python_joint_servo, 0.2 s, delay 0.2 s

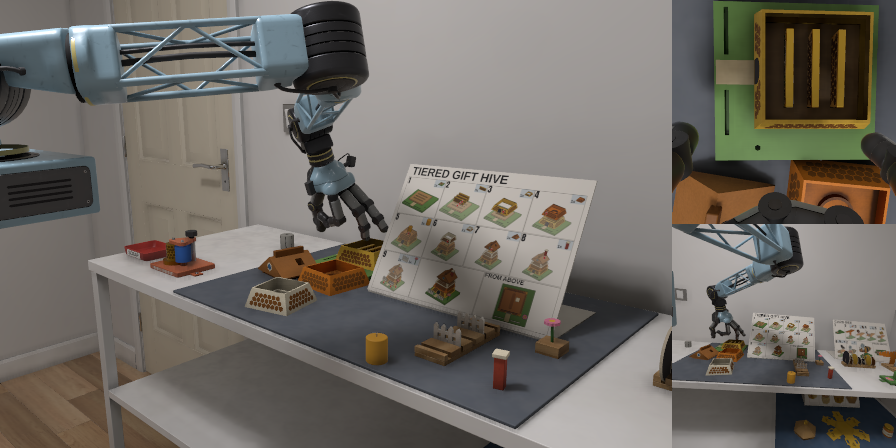R joints 40 84 74 95 76 -66 -26, 856 25 109, 32 -5 -95, -8 -100 2, 128, tips 0 -79 176, 30 109 169, 0 72 178, -30 -25 119. Torso joints 660. Camera -246 -942 443, 73 65 -22, 66 -75 -2
arm.servo_j([0.702, 1.471, 1.291, 1.657, 1.328, -1.144, -0.449])
arm.gripper.move(0.128)
arm.move_thumb(0.000, -0.079, 0.176)
arm.move_index(0.030, 0.109, 0.169)
arm.move_middle(0.000, 0.072, 0.178)
arm.move_ring(-0.030, -0.025, 0.119)
torso.move(0.660)

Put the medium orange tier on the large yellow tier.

arm.servo_j([0.855, 1.426, 1.278, 1.940, 1.197, -1.149, -0.237])
arm.move_index(0.030, 0.111, 0.167)
arm.move_ring(-0.030, -0.025, 0.120)
torso.move(0.663)
